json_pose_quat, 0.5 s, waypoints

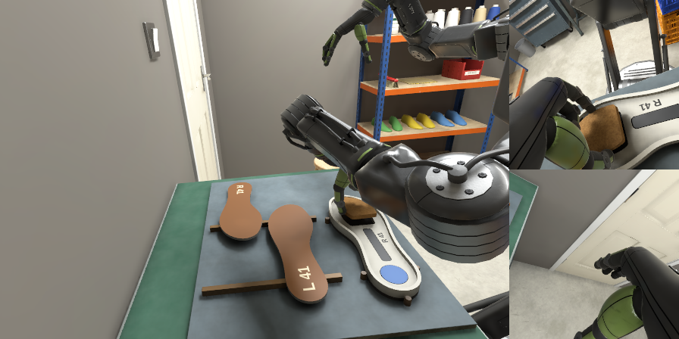R 424 -305 293, 0 0 -100, 100 0 0, 96, tips 15 -12 123, 21 106 124, 4 106 125, -13 107 122, -28 104 102. L 385 103 52, -5 8 -100, 85 53 0, 35, tips 15 -14 124, 15 -81 125, 6 -45 63, -10 -43 56, -22 -42 51. Base. Camera 416 656 394, 29 -86 -42, -96 -28 -8
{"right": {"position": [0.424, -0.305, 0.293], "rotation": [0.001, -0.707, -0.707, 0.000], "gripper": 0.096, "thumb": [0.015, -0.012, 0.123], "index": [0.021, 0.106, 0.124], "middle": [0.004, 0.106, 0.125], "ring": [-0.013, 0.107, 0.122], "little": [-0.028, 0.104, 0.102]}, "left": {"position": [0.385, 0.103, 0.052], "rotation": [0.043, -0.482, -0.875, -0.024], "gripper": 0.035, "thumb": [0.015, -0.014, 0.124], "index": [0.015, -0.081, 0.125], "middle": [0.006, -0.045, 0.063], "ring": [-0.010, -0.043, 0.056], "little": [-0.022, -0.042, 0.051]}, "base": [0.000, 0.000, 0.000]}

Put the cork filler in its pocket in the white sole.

{"right": {"rotation": [-0.002, -0.707, -0.707, 0.001]}, "left": {"position": [0.388, 0.100, 0.038], "rotation": [0.044, -0.477, -0.878, -0.021], "gripper": 0.020, "thumb": [0.015, -0.026, 0.123], "index": [0.015, -0.070, 0.124], "ring": [-0.009, -0.041, 0.057], "little": [-0.021, -0.041, 0.051]}}
